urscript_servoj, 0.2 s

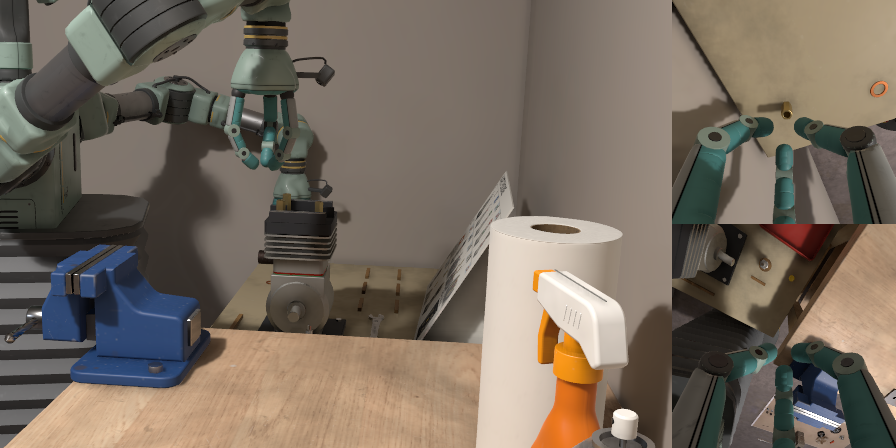R joints 130 45 -100 111 -98 120 -51, 400 -214 349, 0 0 -100, -25 -97 0, 16, tips 0 -16 147, 14 9 147, -14 8 146. L joints 101 60 -117 75 -106 89 -111, 518 495 77, 0 0 -100, -12 -99 0, 24, tips 0 20 146, 17 -10 146, -17 -10 146. Torso joints 294. Base. Camera 314 -1334 494, 16 97 -21, 99 -16 3
servoj([2.2683, 0.7832, -1.7463, 1.9291, -1.7176, 2.1024, -0.8912]) # right
rq_move(226) # right
set_thumb([0.000, -0.016, 0.147]) # right
set_index([0.014, 0.009, 0.147]) # right
set_middle([-0.014, 0.008, 0.146]) # right
servoj([1.7665, 1.0488, -2.0483, 1.3036, -1.8504, 1.5488, -1.9382]) # left
rq_move(212) # left
set_thumb([0.000, 0.020, 0.146]) # left
set_index([0.017, -0.010, 0.146]) # left
set_middle([-0.017, -0.010, 0.146]) # left
set_torso([0.294])
set_base([0.000, 0.000, 0.0000])

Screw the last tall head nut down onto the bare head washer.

servoj([1.7160, 1.0470, -2.0344, 1.2974, -1.8440, 1.4986, -1.8813]) # left
set_middle([-0.017, -0.009, 0.146]) # left
set_base([0.000, 0.000, 0.0002])
